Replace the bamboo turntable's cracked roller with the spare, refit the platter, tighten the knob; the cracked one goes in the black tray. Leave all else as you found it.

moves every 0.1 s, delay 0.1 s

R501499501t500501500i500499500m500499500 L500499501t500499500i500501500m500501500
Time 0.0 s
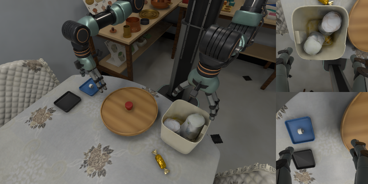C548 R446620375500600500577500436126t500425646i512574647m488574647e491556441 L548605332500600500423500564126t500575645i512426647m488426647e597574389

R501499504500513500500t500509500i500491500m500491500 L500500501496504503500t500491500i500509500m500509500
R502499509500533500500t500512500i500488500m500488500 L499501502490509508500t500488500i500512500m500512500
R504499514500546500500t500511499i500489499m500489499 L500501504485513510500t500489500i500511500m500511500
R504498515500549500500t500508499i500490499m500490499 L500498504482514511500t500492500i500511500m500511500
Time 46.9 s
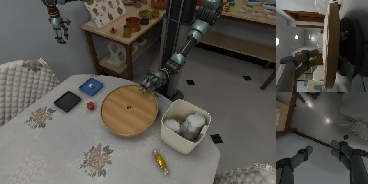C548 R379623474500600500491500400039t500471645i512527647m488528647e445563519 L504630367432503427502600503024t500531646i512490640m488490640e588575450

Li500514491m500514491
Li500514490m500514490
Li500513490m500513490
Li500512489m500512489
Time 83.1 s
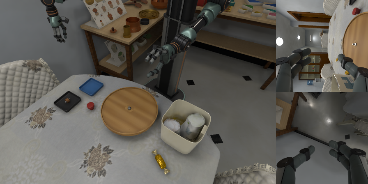C548 R375623479501600500492500400032t500475646i512523647m488524647e442560520 L512599375432503427503600502061t500545646i512467647m488468647e604565469

L501500498
hold
R501498500
hold
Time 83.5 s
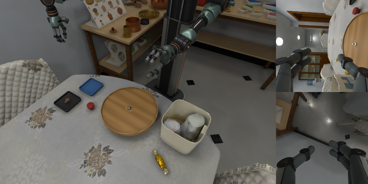C548 R375623479501600500492500400032t500475646i512523647m488524647e442560520 L512599374432503427502600502061t500545646i512467647m488468647e604565468

hold
R501499500 B500502503
B501507513
B503515526
R503498498500500501500 B504523540
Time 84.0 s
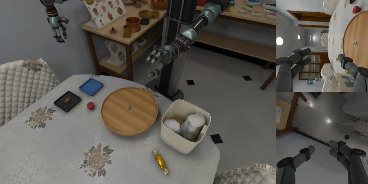C548 R376623474501600500494500400032t500475646i512523647m488524647e443560514 L515598373434503425503600502061t500545646i512467647m488468647e606565468

B505530552
B505536563
B506539569
B506541574
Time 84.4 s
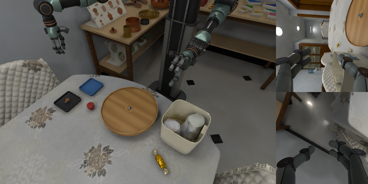C548 R389623434500600500511500401032t500475646i512523647m488524647e449561483 L543599357447503415502600503061t500545646i512467647m488468647e618565467

B505541574
B505541573
B505538568
R501498501 B505534561
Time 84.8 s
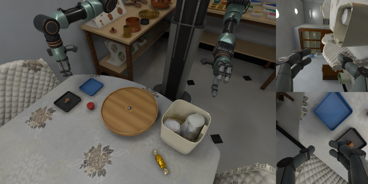C548 R416623387500600500532500405032t500475646i512523647m488524647e464561449 L584599346467503406501600503061t500545646i512467647m488468647e632565469

B504530553
B504523540
B503516529
B501507514
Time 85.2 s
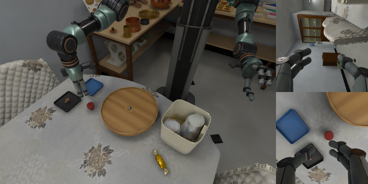C548 R440623360500600500545501411032t500475646i512523647m488524647e476561430 L612599343481503402501600503061t500545646i512467647m488468647e641565472

hold
hold
hold
hold
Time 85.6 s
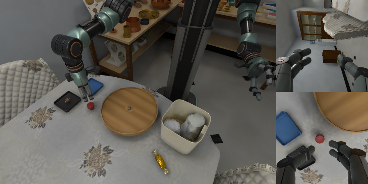C548 R442623358500600500547500412032t500475646i512523647m488524647e477561429 L614599344482503402501600503061t500545646i512467647m488468647e641565472

hold
hold
hold
hold
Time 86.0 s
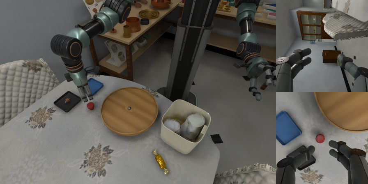C548 R442623358500600500547500412032t500475646i512523647m488524647e477561429 L614599343482503402501600503061t500545646i512467647m488468647e641565472

R498516503500503500500t500499500i500501500
R496533505500507500500t500495500i500506500m500505500
R497540504500507500500
R499536502499506500500i500504500
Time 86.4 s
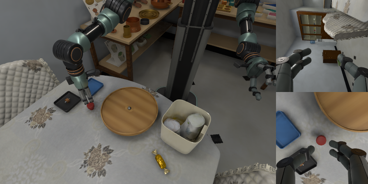C548 R441632359500600501541500409037t500472646i512526647m488527647e478561427 L614599344482503402501600503061t500545646i512467647m488468647e641565472

R500529501
R501519501
R501508501500500501500
hold
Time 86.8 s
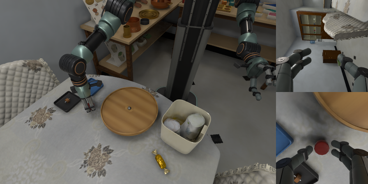C548 R441644359501600500537500407042t500470646i512529647m488529647e480560423 L614599343482503402501600503061t500545646i512467647m488468647e641565472

hold
hold
R500498500t500505500i500496500m500494500
Rt500506500i500495500
Rt500506500i500495500m500494500
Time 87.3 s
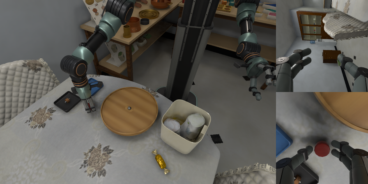C548 R441644359500600500537500407037t500473646i512527647m488527647e480560423 L614599344482503402501600503061t500545646i512467647m488468647e641565472

R501498501t500506500i500495500m500493499
Rt500506500i500495500m500493500
Rt500501500i500495500m500499500
Rt500510496i500493498m500492497
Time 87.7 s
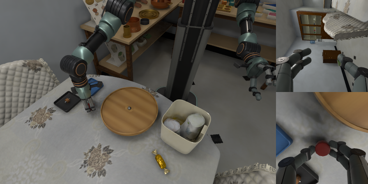C548 R441644359500600500538500407028t500477647i512523647m488522648e480560423 L614599344482503402501600503061t500545646i512467647m488468647e641565472

R501498501t500520491i500487495m500485494
R501494501t500524490i500484494m500482493
R501488501
R500478501i500483494m500481494
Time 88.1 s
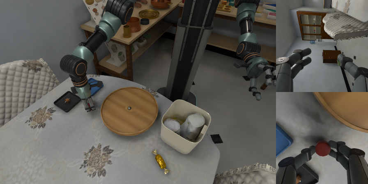C548 R441642359500600500538500407025t500479645i512522647m488521647e479560425 L614599344482503402501600503061t500545646i512467647m488468647e641565472

R500471501t500523490i500482493m500481493
R501479501
Rt500525489i500481493m500480492
Rm500479492
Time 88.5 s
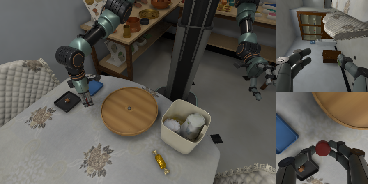C548 R441634359500600500537500407025t500479645i512522646m488521647e478561428 L614599344482503402501600503061t500545646i512467647m488468647e641565472

hold
R501496500500497500500i500480493
R506483499500481500500
R513471498500463500500
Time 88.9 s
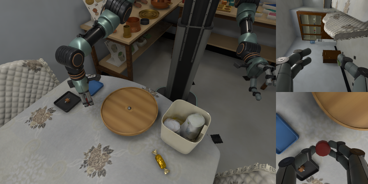C548 R441633359500600500542500409025t500479645i512522646m488521647e478561428 L614599343482503402501600503061t500545646i512467647m488468647e641565472

R525471496500452500500
R536480495500450500500
R542489493500448500500
R544495492500448500500
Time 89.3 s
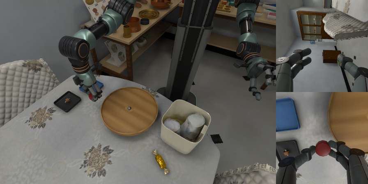C548 R452623357500600500590500457025t500479645i512522646m488521647e483565431 L614599344482503402501600503061t500545646i512467647m488468647e641565472

R545498492500448500500
R545499492500447500500
R544500493500448500500
R544499492500449500500
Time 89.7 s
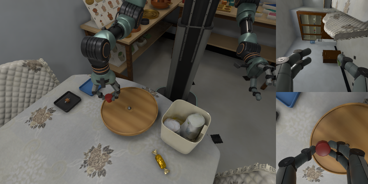C548 R471622353500600500594500533025t500479645i512522646m488521647e496570429 L614599344482503402501600503061t500545646i512467647m488468647e641565472

R541499493500451500500
R536501494500457500500
R524507497500469500500
R511510499500482500500
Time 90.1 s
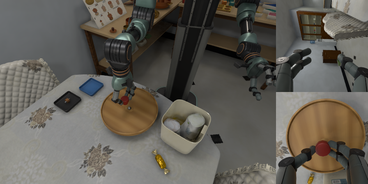C548 R488623350500600500553500585025t500479645i512522646m488521647e508572427 L614599343482503402501600503061t500545646i512467647m488468647e641565472

R503508500
R501502500500498499500
hold
R500499501500500500500
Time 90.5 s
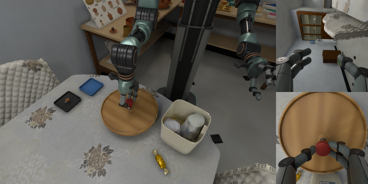C548 R489626349501600500544500590025t500479645i512522646m488521647e509572426 L614599344482503402501600503061t500545646i512467647m488468647e641565472

hold
R499503502
R499506502
R499506502
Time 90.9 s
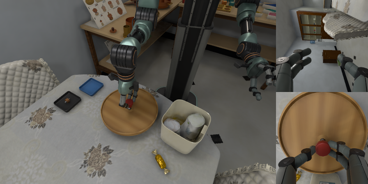C548 R489627350500600500544500590025t500479645i512522646m488521647e508572427 L614599344482503402501600503061t500545646i512467647m488468647e641565472

R500504501
R500503501
R501502501
R501502501
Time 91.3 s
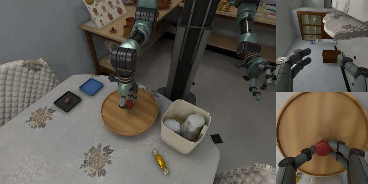C548 R489629350500600500544500590025t500479645i512522646m488521647e508572427 L614599344482503402501600503061t500545646i512467647m488468647e641565472

hold
hold
hold
R501501501
R501504501
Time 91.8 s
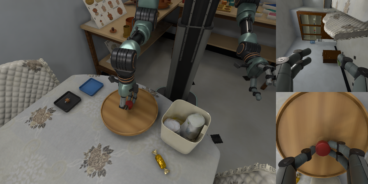C548 R489630350500600500544500590025t500479645i512522646m488521647e508572427 L614599344482503402501600503061t500545646i512467647m488468647e641565472

R501503501500502500500
R501501501500507500500
R501501501500525500500
R501501501500545500500
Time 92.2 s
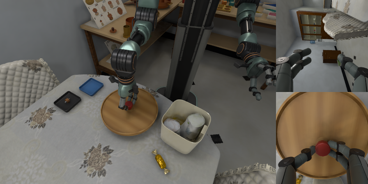C548 R489631350500600500557500582025t500479645i512521646m488521647e508572427 L614599344482503402501600503061t500545646i512467647m488468647e641565472

R501501501500555500500
R502501501500557500500
R502501501499556500500
R502501501499558500500
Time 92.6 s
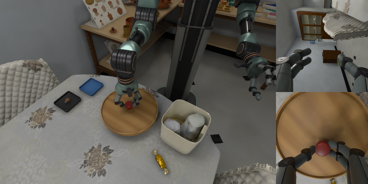C548 R488631350500600500599500514025t500479645i512521646m488520647e508572427 L614599344482503402501600503061t500545646i512467647m488468647e641565472

R502500501500558500500
R502500500500558500500
R503501500500556500500
R503500500499556500500
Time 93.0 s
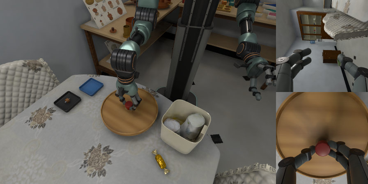C548 R488631350500600500577501436025t500478645i512521646m488520646e508572427 L614599344482503402501600503061t500545646i512467647m488468647e641565472

R502500499499556500500
R502500499500558500500
R502500499500558500500
R502500499499557500500
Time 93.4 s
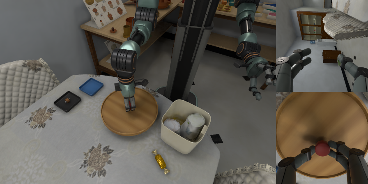C548 R489631350500600501504501400025t500478645i512521646m488520646e508572427 L614599344482503402501600503061t500545646i512467647m488468647e641565472

R502500499499557500500
R501500498500556500500
R501500498500556500500
R501500498499558500500
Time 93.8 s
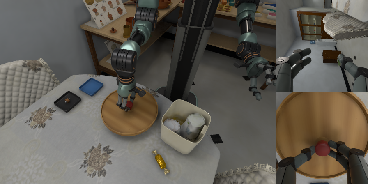C548 R489631350500600501429500430025t500478645i512521646m488520646e508572427 L614599344482503402501600503061t500545646i512467647m488468647e641565472

R501500498499556500500
R500500499500558500500
R500500499500557500500
R500500499500557500500
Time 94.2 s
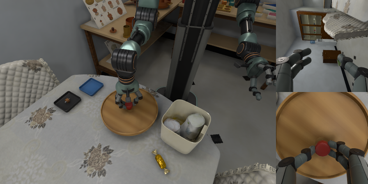C548 R489631350500600500401500516025t500478645i512521646m488520646e509572427 L614599344482503402501600503061t500545646i512467647m488468647e641565472

R500500499500558500500
R500500499500557500500
R500500500499556500500
R500500500499557500500
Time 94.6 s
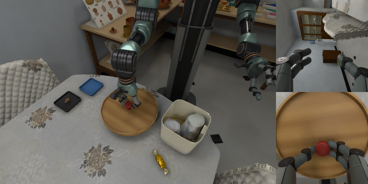C548 R489631350500600500437500578025t500479645i512521646m488520646e509572427 L614599344482503402501600503061t500545646i512467647m488468647e641565472

R500500500500556500500
R500500500500554500500
R500500501500534500500
R500500501500513500500
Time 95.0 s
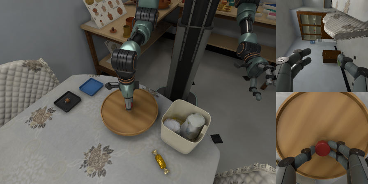C548 R489631350500600500501500600025t500478645i512521646m488520646e509572427 L614599344482503402501600503061t500545646i512467647m488468647e641565472

hold
hold
R500500501500499500500t500520492i500485495m500485495
R500500501500497500500t500507498i500495499m500495499
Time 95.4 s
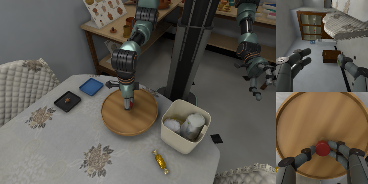C548 R489631350500600500503500600025t500478645i512521646m488520646e508572427 L614599344482503402501600503061t500545646i512467647m488468647e641565472

R500499502500494500500t500499500i500501500m500501500
R499499502500488500500t500498500i500502500m500502500
R499499502500471500500t500497500i500503500m500503500
R500499501500455500500t500497500i500504500m500504500
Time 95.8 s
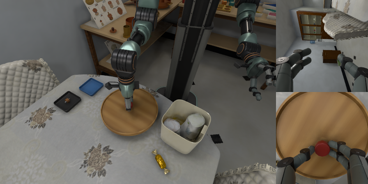C548 R489631350500600500481500598031t500475646i512523646m488523647e508572427 L614599343482503402501600503061t500545646i512467647m488468647e641565472

R500498501499446500500t500497500m500504500
R500498501499445500500
R500499501500444500500
R500499500500445500500
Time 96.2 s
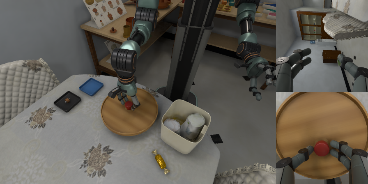C548 R489631350500600500416500555037t500472646i512527647m488527647e508572427 L614599344482503402501600503061t500545646i512467647m488468647e641565472

R500499500500443500500
R500499501500443500500
R501499501500445500500
R501499501500444500500
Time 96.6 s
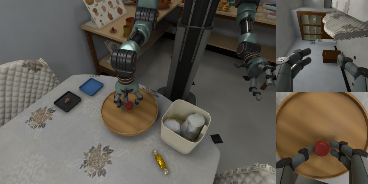C548 R489631350500600500407500464038t500472646i512527647m488527647e508572427 L614599344482503402501600503061t500545646i512467647m488468647e641565472

R500499501500446500500
R500499501500445500500
R500499501500443500500
R500499501500444500500
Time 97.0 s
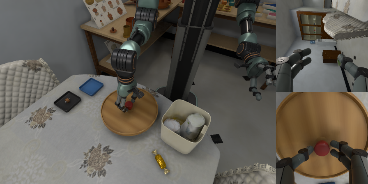C548 R489631350500600500454500411038t500472646i512527647m488527647e508572427 L614599344482503402501600503061t500545646i512467647m488468647e641565472

R501499501500445500500
R501499501500444500500
R500499500500445500500
R500499500500444500500
